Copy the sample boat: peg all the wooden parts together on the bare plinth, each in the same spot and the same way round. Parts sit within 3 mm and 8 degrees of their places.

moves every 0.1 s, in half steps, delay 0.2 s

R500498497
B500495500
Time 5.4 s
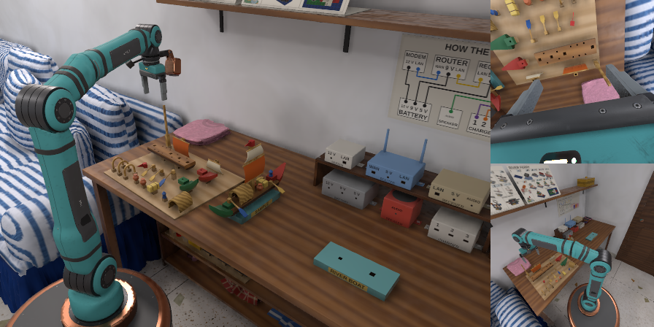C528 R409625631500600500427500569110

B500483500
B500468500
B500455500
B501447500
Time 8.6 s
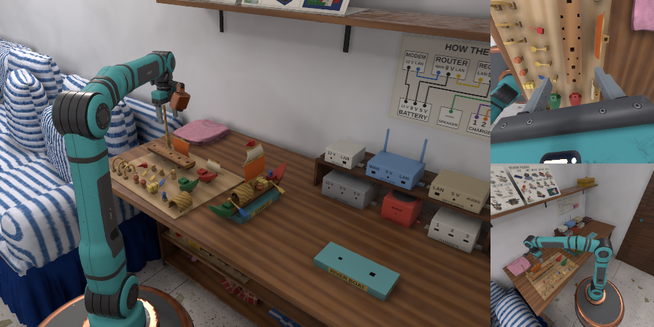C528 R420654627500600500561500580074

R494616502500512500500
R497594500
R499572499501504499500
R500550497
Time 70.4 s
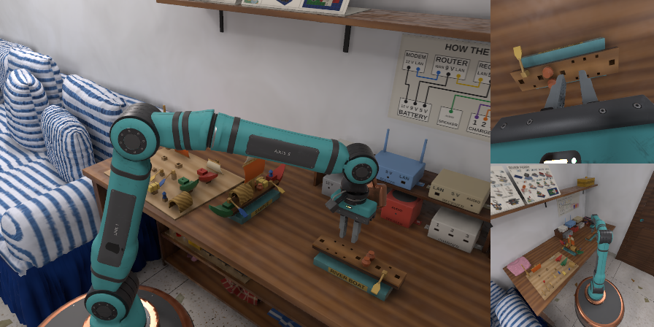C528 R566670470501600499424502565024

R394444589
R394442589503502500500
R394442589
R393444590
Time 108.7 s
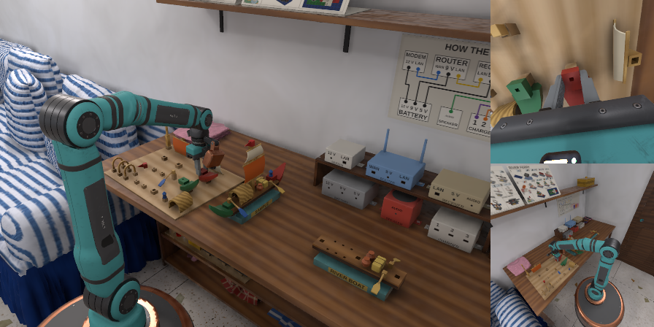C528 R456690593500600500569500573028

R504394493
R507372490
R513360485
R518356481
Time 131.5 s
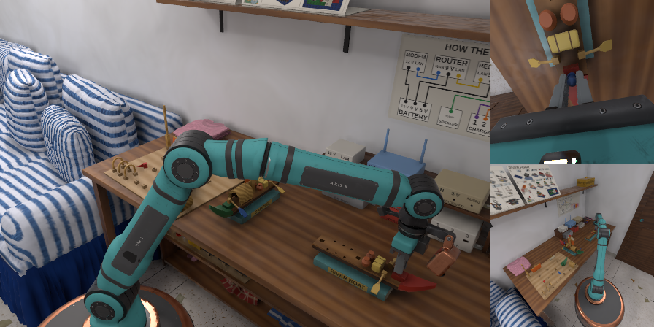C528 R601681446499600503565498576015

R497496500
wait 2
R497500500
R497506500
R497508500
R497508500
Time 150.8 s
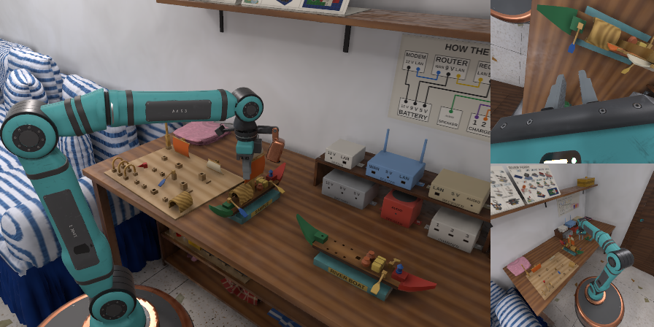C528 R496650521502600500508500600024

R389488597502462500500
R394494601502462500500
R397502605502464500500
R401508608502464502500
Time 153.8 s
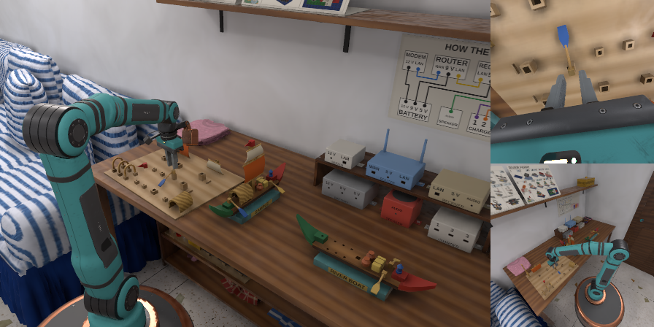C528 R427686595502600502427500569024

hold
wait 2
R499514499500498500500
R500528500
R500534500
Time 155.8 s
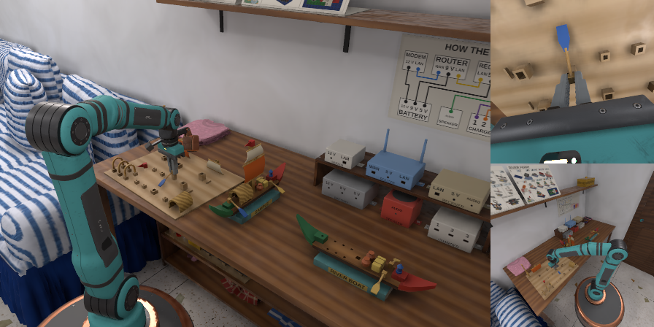C528 R427692594502600502426500567011

R507436490
R521418481
R542408461
R564410443
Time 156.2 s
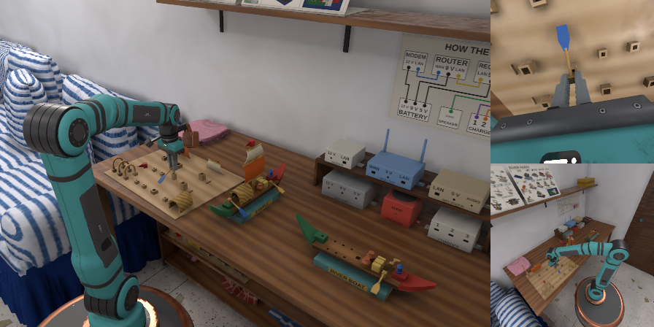C528 R428685593502600502426500567011

R581416428
R589422420499500499500
R594426419
R595428417
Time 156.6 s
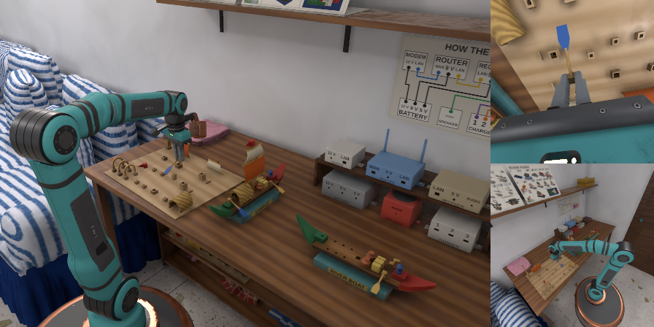C528 R440671584501600503426499567011

R597428416
R597428416
R595428414497498500500
R594428416
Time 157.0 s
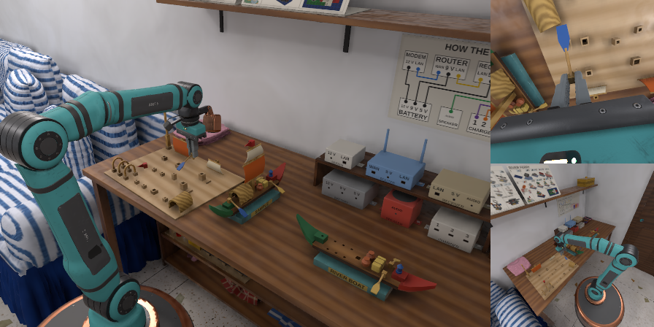C528 R455660571502600503426499567011

R597430416496498498500
R599432415
R600438414
R601446412
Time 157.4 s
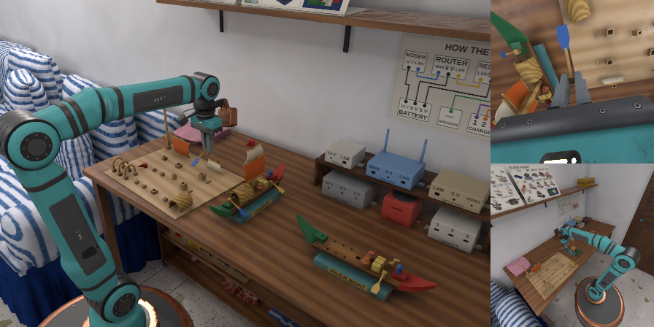C528 R471649558502600501425500567011

R604456409
R607466406
R608480405497498500500
R609492406496498498500
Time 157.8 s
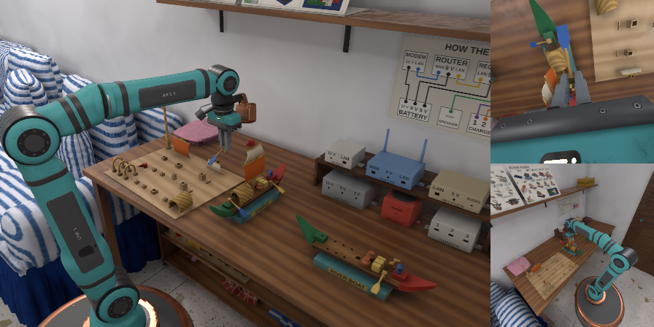C528 R487641543502600501425500567011

R608510405
R609522406
R606534406
R606542409
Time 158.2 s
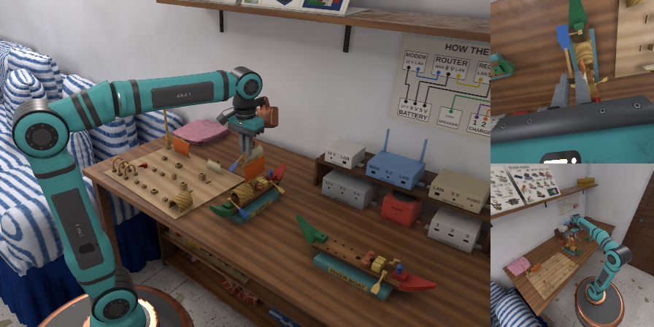C528 R504641529502600500425501566011

R605550410
R603554411499498499500
R602556413
R602556413496498498500
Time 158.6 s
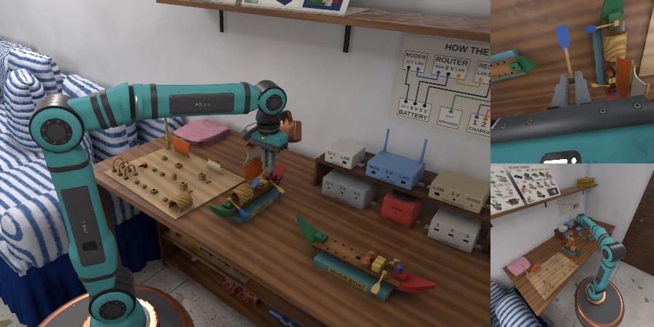C528 R521648514502600500425501566011

R601556412
R601556412
R601556412
R598558415
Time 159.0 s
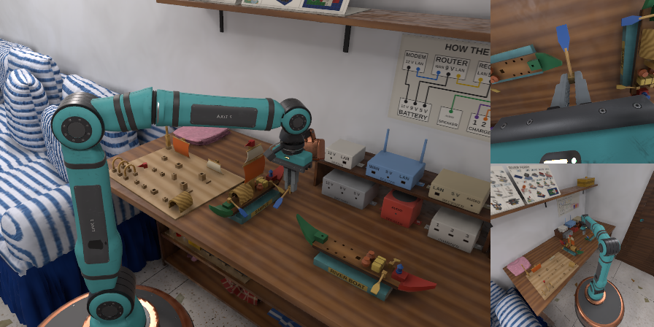C528 R538657501502600499424502565011

R589564423
R574570433499498498500
R552568453
R531564471
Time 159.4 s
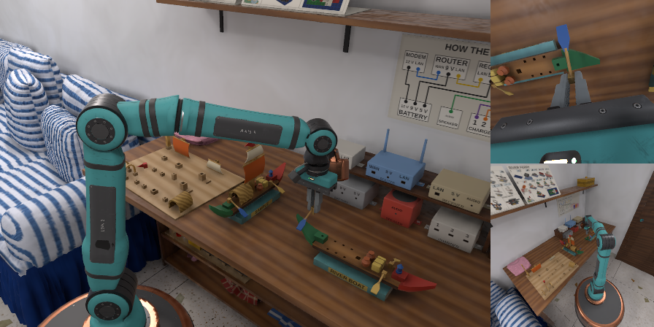C528 R553668488502600498424502565011

R514548486499500498500
R505532493
R500518497
hold
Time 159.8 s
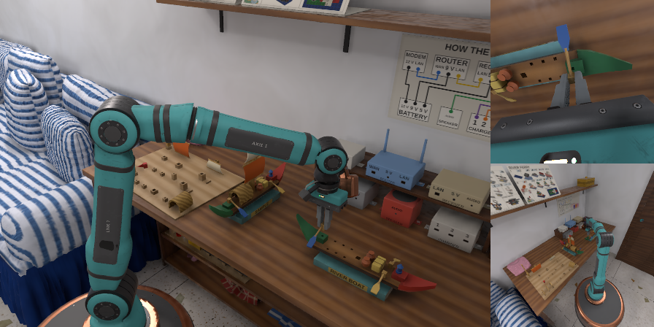C528 R557677484503600498424503565011

hold
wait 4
R494496502
hold
hold
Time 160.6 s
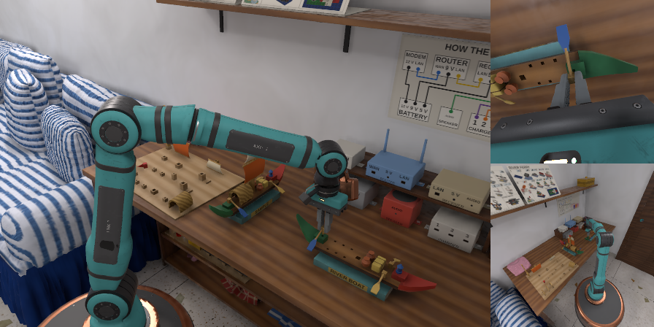C528 R557678484503600498424503565011

hold
hold
R498500501
R498504501
R498508501
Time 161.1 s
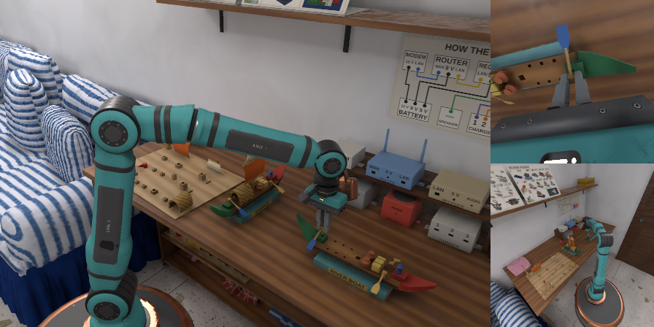C528 R557678484503600498424503565011

R497510500
R497510500
R497508500
R497506500
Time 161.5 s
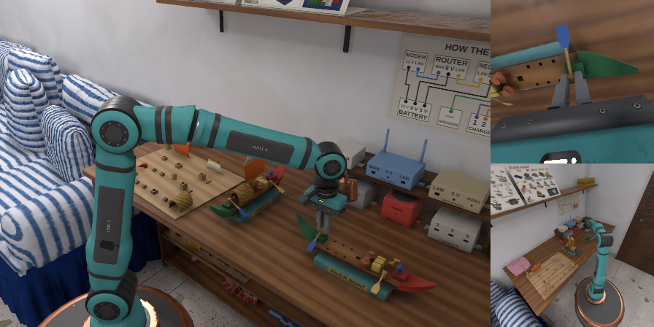C528 R557680485503600498424503565011

hold
hold
hold
hold
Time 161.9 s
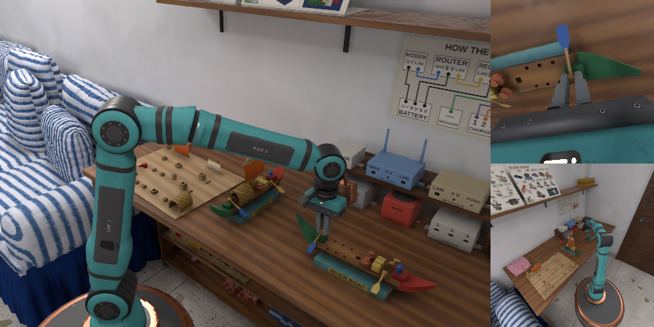C528 R557681485503600498424503565011

R497500500
R497504500
R499508498
R499510498
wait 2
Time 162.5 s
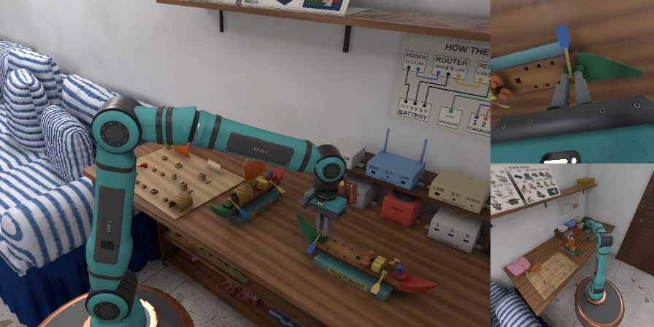C528 R557682484503600498424503565011

hold
hold
R498498501500500500510
R498498501500500500509
hold
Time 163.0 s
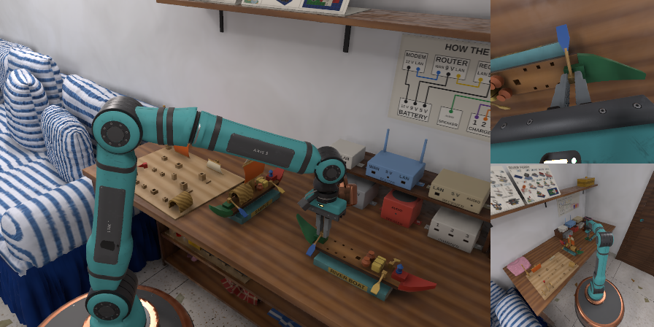C528 R557683484503600498424503565011

hold
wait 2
R497478500
R496458501
R490430503500502500500
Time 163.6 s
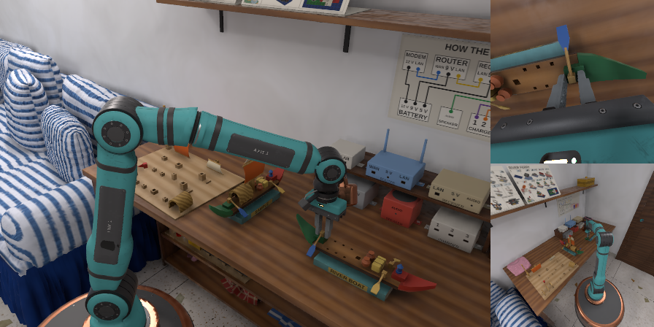C528 R557683485502600498424503565020

R479412510500504500500
R456404525500510500500
R429406540500518500500
R403418554500524500500
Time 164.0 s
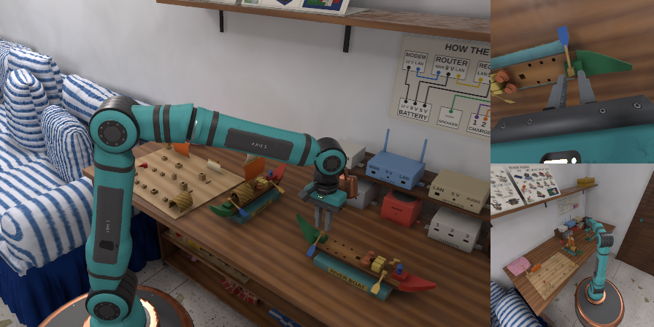C528 R555673485502600498425503566020

R388434561500528500540
R376452563501530501540
R371464563501532501537
R365472561502532501500
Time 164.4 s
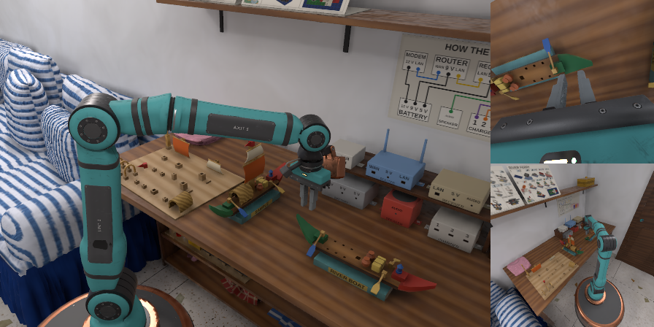C528 R541660494502600497434504575036

R364478559502532501500
R362482557502532501500
R362482557502532501500
R361482557502532501500
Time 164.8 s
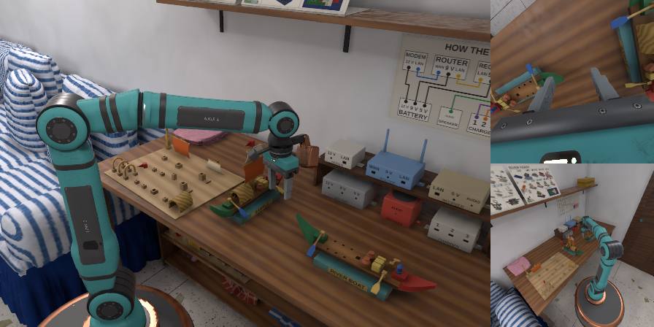C528 R519656504501600498448503586062

R362482557502532501500
R363486558502532501500
R363488561502532501500
R365490563502532501500
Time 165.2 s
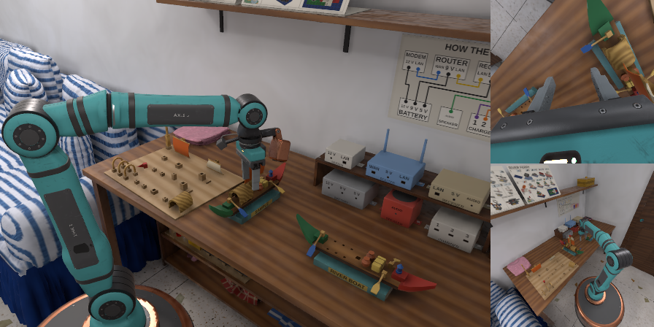C528 R498654513501600498464502593062

R367492566502532501500
R369498570501534502500
R370500573502534502500
R372506577502532502500
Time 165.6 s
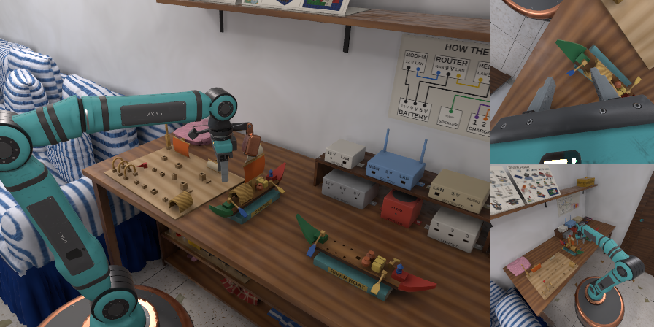C528 R476652523501600498482502598062

R376510581502532500500
R378516584502532500500
R382520588502532502500
R386524591502532502500
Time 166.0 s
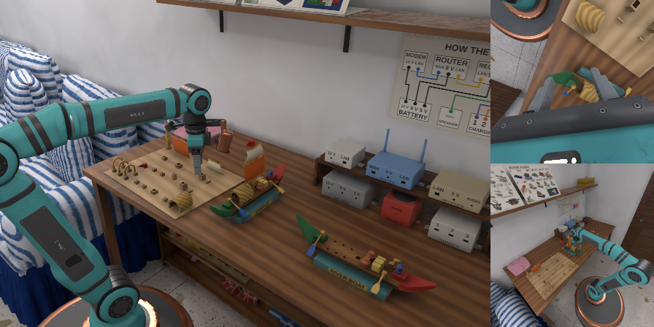C528 R456654536501600498500502600062

R389528594502532502500
R390530595502532502500
R391532599502532502500
R392534600502532502500
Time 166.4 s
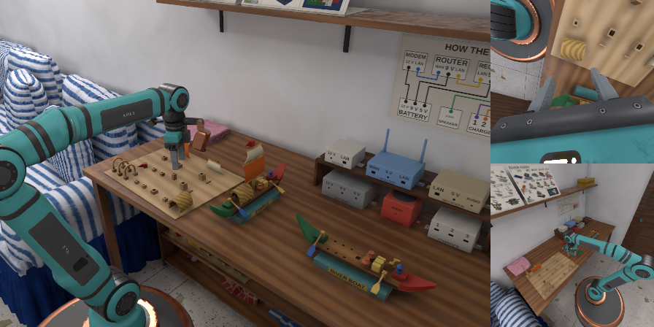C528 R438658550500600498518502598062

R394536602502532501500
R395536601502530501500
R393536600503530501500
R392534600503530501500
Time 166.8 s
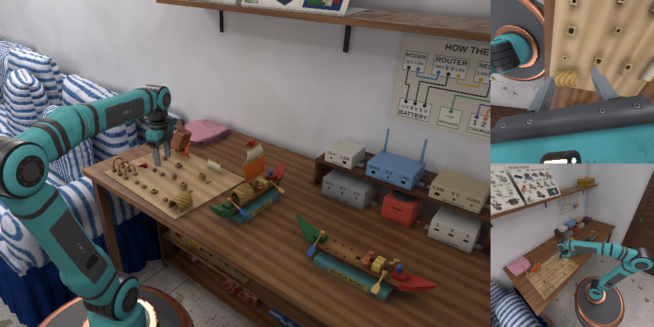C528 R421663566500600499536501593062

R389532599503532501500
R388530597503532501500
R388530594501532502500
R390534588501530502500
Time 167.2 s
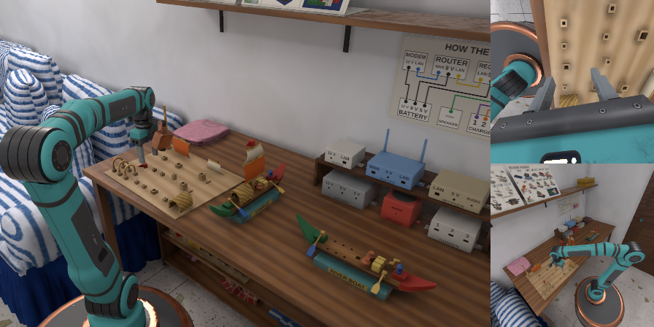C528 R405669582501600499551500586062

R397536579501528502500
R416542561501522502500
R439544542501516502500
R466540525
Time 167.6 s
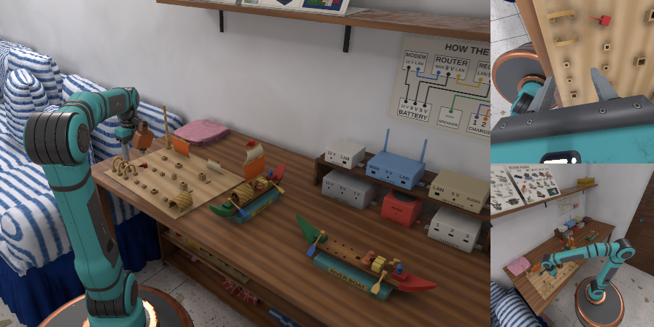C528 R388674595501600499565500576062

R484530512
hold
R497508500501500501500
hold
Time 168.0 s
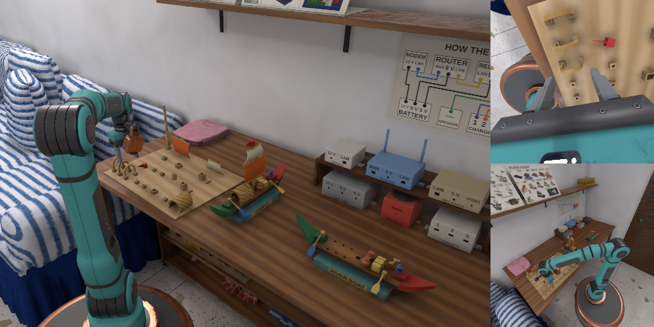C528 R382681599500600500569500573062

hold
hold
hold
hold
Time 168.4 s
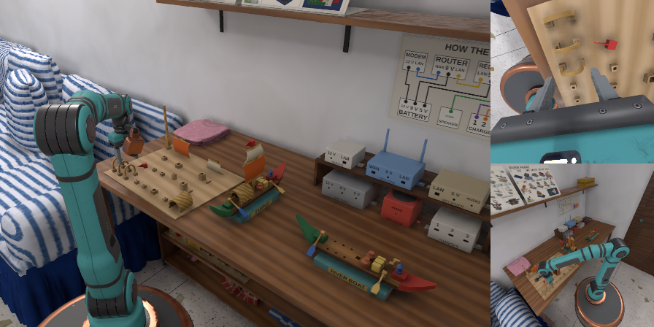C528 R382682600500600500569500573062

R503498497
hold
hold
R502496496
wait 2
R500498497
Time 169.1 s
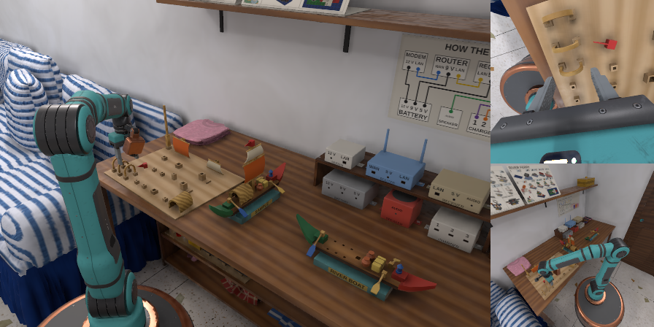C528 R382682599500600500569500573062

hold
R500514497
R499542496
R500562494
R500566494
R499552496
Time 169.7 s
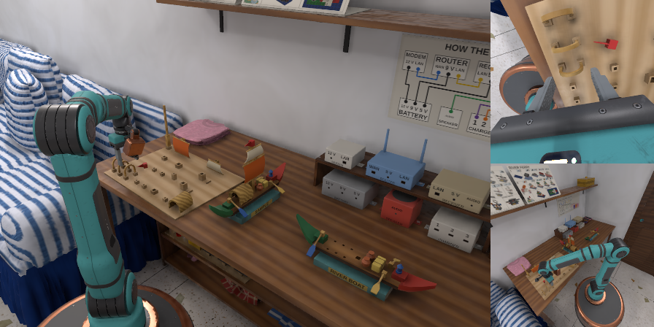C528 R382685599500600500569500573062

R499536496
R500520497
hold
hold
